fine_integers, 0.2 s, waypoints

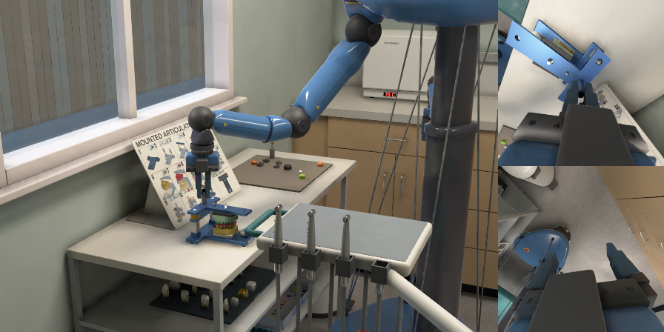R 319 -456 883, 0 0 -100, 0 -100 0, 94. L 144 777 933, 0 0 -100, 55 84 0, 15. Base. Camera -1419 1698 1563, 79 -55 -29, -57 -82 -1
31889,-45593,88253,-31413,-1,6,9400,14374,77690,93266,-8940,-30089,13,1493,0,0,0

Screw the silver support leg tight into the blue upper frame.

31899,-45564,88278,-31416,-1,4,9400,14386,77689,93162,-15255,-27477,26,0,0,4,-1
